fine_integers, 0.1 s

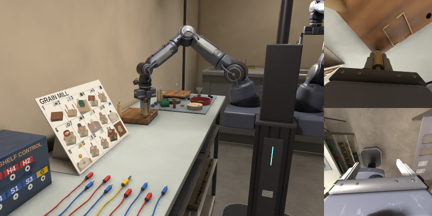R 402 -189 400, 0 0 -100, 0 -100 0, 110. L -130 646 77, 0 0 -100, 81 -59 0, 23. Base. Camera -1403 83 474, 90 33 -27, 35 -94 0
40233,-18852,39957,31413,-18,-21,11000,-12983,64643,7711,27982,14216,-73,2299,0,0,0

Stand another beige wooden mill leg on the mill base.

40211,-18854,39964,31423,-19,-13,11000,-12989,64635,6965,27998,14222,-77,1103,10,-19,-5
